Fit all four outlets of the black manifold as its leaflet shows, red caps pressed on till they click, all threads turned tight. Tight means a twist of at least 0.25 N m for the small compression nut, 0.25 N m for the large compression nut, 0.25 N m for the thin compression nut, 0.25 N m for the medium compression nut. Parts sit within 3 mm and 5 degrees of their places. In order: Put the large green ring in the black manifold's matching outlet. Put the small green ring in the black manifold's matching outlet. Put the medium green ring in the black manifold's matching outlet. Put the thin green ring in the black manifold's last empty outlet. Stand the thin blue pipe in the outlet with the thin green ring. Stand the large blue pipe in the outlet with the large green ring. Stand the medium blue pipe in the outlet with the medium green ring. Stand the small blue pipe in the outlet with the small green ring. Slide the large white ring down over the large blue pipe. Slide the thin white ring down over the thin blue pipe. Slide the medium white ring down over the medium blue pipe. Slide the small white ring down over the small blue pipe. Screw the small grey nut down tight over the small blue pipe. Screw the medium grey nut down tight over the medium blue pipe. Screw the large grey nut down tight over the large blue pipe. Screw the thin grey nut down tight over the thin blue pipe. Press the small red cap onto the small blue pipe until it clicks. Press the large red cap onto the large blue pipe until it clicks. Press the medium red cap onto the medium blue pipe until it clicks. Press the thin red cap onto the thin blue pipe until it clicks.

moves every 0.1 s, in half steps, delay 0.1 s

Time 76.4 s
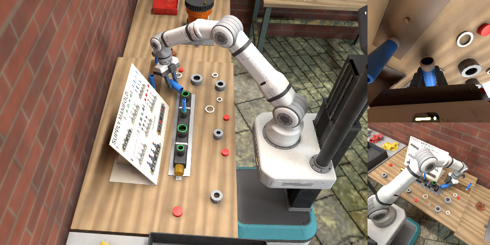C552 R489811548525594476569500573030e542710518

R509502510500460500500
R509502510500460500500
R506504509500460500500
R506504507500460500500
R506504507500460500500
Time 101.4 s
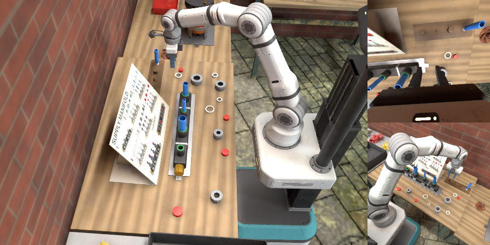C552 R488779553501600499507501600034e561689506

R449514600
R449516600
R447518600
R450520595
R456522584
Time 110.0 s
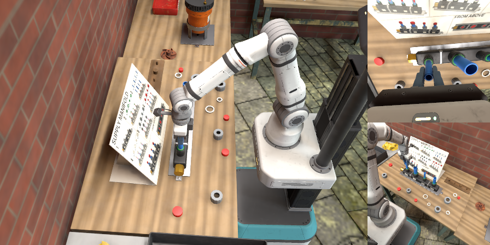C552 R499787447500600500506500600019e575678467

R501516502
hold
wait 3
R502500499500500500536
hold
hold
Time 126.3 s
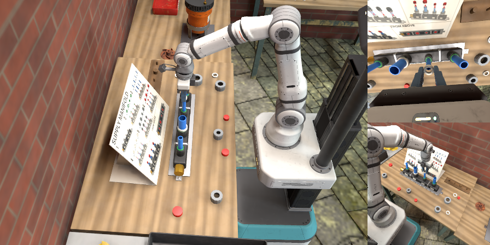C552 R502780497500600500506500600026e581676481

R500532500
R500546500
R500556500
R500556500
R502548499
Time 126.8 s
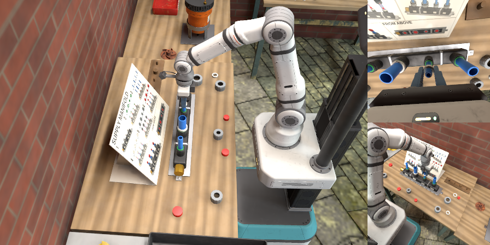C552 R502790497500600500506500600026e576677482

R500534500
R502518499
hold
hold
hold
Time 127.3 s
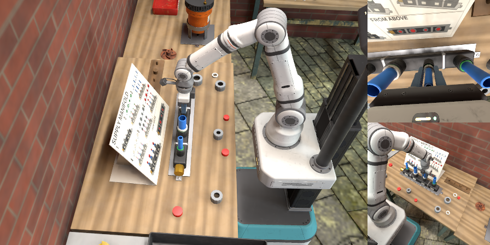C552 R502797497500600500506500600026e571679483

hold
R500500500500500500522
hold
hold
hold
hold
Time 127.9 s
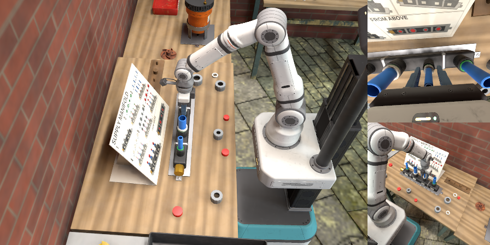C552 R502797497500600500506500600047e571679483

hold
R500488500
R500464500
R498434501500494500500
R500410500500486500500
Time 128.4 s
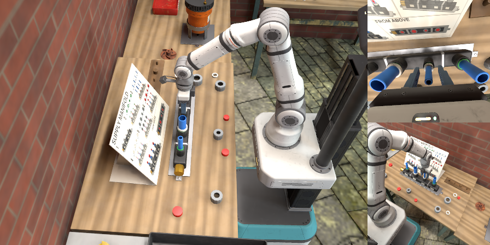C552 R502792497500600500506500600048e573678483

R494406516500478500500
R483420539500472500500
R471458565499468498500
R464502586499468498500
R462536594500468500500
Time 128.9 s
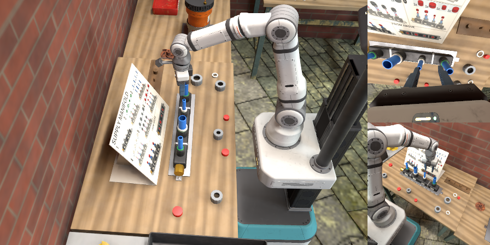C552 R498774507500600499483501598048e579676483

R465550596502468499500
R471552596502468499500
R476552597500468500500
R484552599501468502500
R493552601502468501500
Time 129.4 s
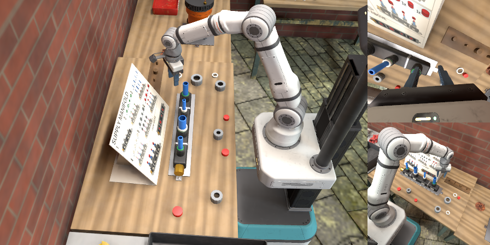C552 R489787532501600499455501589048e564684496

R501552601502468501500
R509552599500468500500
R515550599500468500500
R521548598502466499500
R522550591502468501500
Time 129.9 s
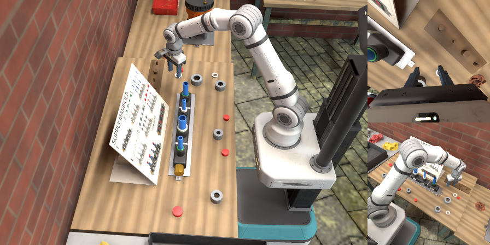C552 R491801559500600499431501572048e556694511

R518550578502474501500
R513544557500482500500
R509534533
R505522513
R501510504
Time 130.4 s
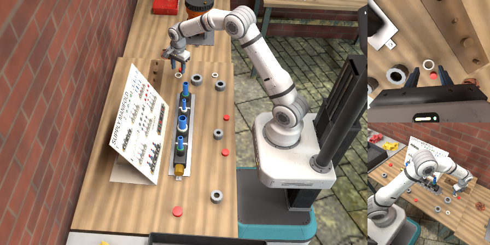C552 R495812574500600499419501559048e554703523

hold
hold
hold
hold
R499518498
R497536497
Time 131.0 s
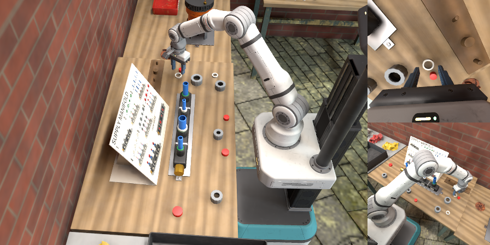C552 R494813575500600500419500559048e553704524

R498540499
R499530498
R502516499
hold
hold
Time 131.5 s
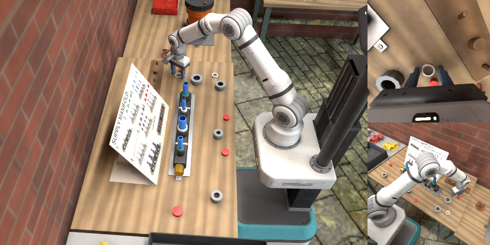C552 R494820574500600500419500559048e551707526

hold
hold
R500500500500500500482
hold
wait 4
R499486498500506500494
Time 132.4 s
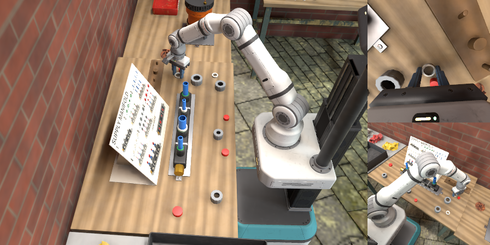C552 R494821574500600500419500559035e551707526

R501464496502516499500
R504440483502524499500
R506422461500532500500
R508414444500536500500
R513416431500536500500
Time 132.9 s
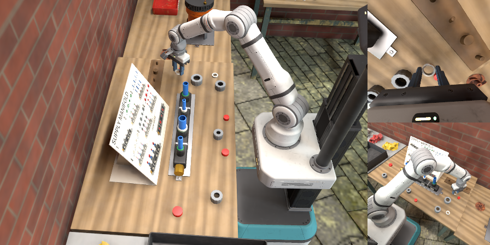C552 R495809570500600500430500572035e555700520

R513424422500536500500
R513428416500536500500
R515432414498536499500
R517434413498538499500
R514436412500538500500
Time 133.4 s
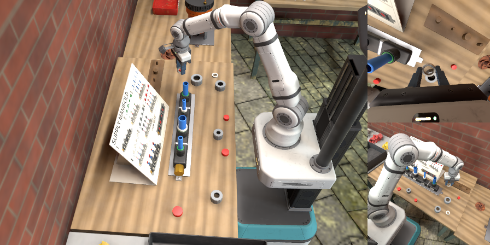C552 R498789550500600501458499591035e566686504

R514438410500536500500
R514448412500536500500
R514466420498536499500
R511490437498534499500
R506512466498530501500
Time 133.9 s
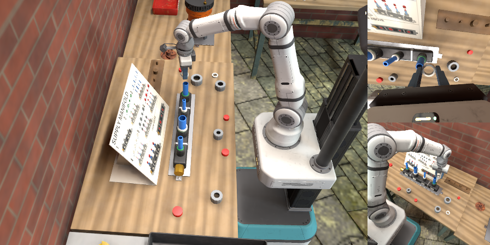C552 R502775527501600501490499600035e578677490

R503518487500522500500
hold
R500502500
hold
hold
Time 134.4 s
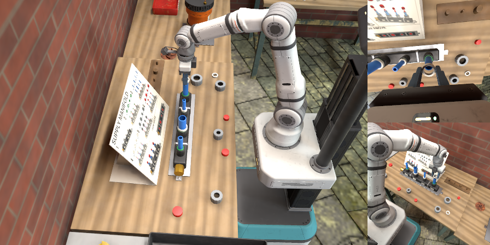C552 R503777522501600501506499600035e579677488

hold
R502512499
R502522499
R502526499
R500522500
R500532500
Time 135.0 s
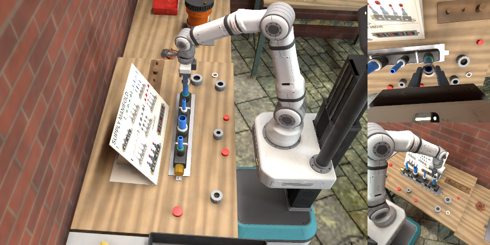C552 R504781522501600500506499600035e577678489

R500546500
R500556500
R500556500
R502546499
R502534499
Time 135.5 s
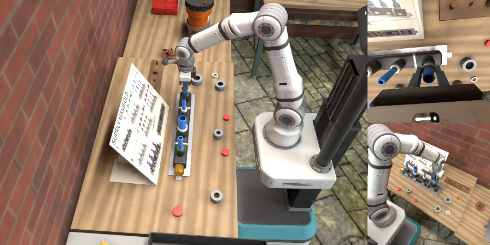C552 R503793522501600500506499600035e571680492

R500518500
hold
hold
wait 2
R500502500500500500510
hold
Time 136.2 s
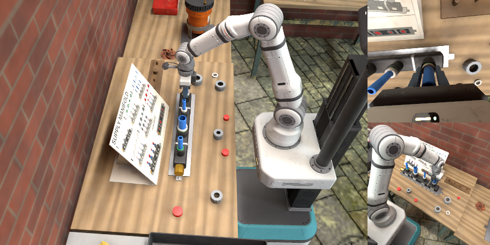C552 R504798522501600500506500600035e569681493

hold
hold
R500486500
R500462500
R500432500
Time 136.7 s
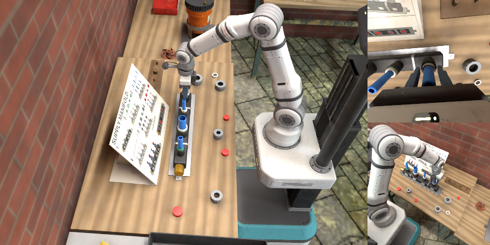C552 R503796522501600500506500600045e569681493

R500408500
R510410514
R527432541
R543470563
R554512575
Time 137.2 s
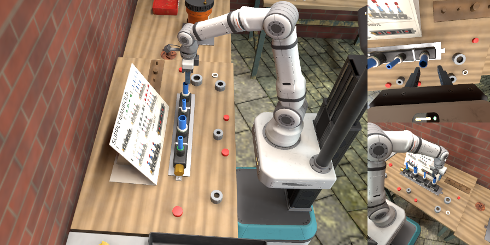C552 R507777527501600500506500600045e580677489

R557540576500500500500
R555552577
R554556575
R554556573
R556556572
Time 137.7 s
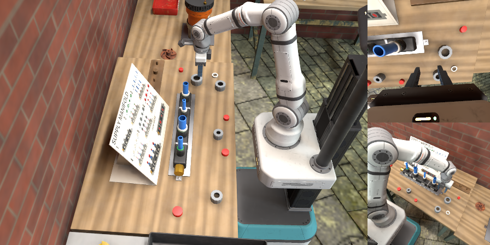C552 R522788548500600500506500600045e581678497

R556556574
R554556575500500500500
R552558573
R548556566
R542554557
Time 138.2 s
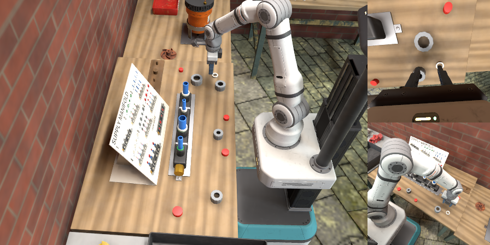C552 R536803567500600499506501600045e579683511

R529546542
R516536523
R508522508
hold
hold
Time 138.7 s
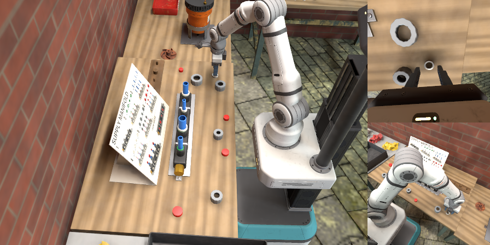C552 R541813575500600500506500600045e578688521

hold
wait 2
R499518502
R499536502
R501538502
R500528500
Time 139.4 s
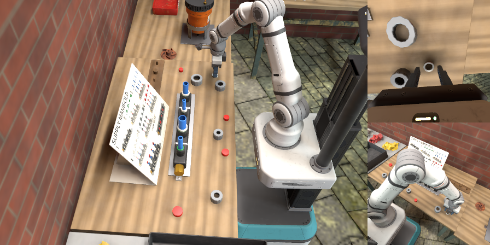C552 R541816575500600500506500600045e576690523

R500514500
R500506500
hold
hold
hold
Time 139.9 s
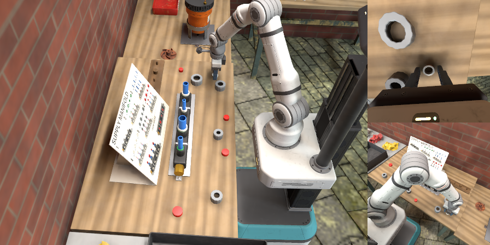C552 R541820575500600500506500600045e575691525

R500498500501500502480
hold
R500500500
hold
hold
hold
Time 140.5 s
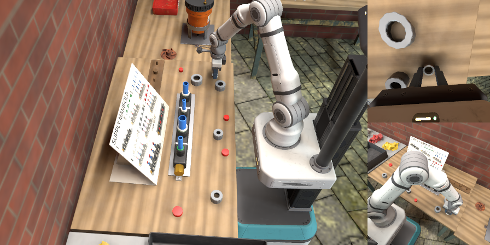C552 R541820575500600500506500600030e575691525

R499496498
R498478492
R493458479
R483446451
R473444420
R467448405
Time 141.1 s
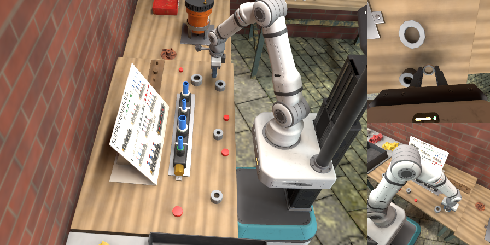C552 R539812568500600500506500600030e577687518

R466454399
R466458399
R465460397
R465460397
R464458400
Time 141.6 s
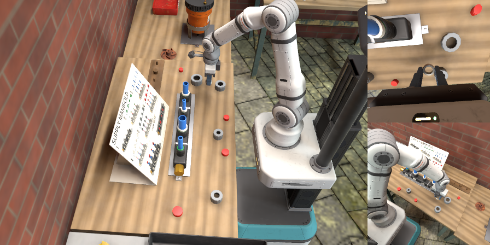C552 R530800541500600501506499600030e581678499

R464458400
R465460397
R465460397
R463460398
R463460398
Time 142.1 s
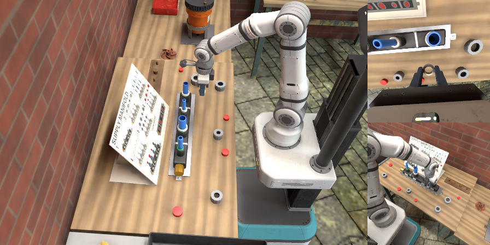C552 R521789514500600501506499600030e588674485

R463460398
R463458398
R463458398
R463460398
R463460398
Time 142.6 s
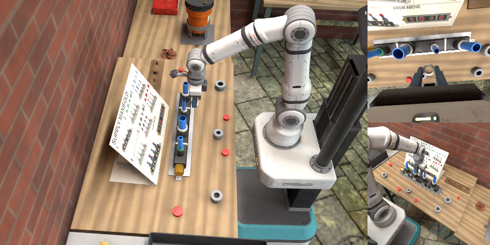C552 R512778488500600501506499600030e592673478

R461460398
R461464397
R460474395
R462486394
R468512409
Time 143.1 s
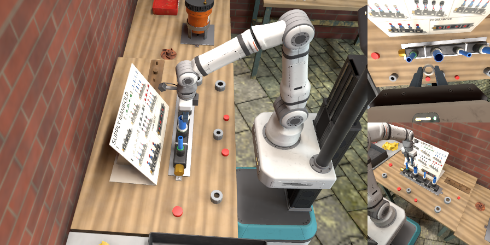C552 R503769460500600501506499600030e588674473

R476534430
R483540459
R494534483
R499520498
hold
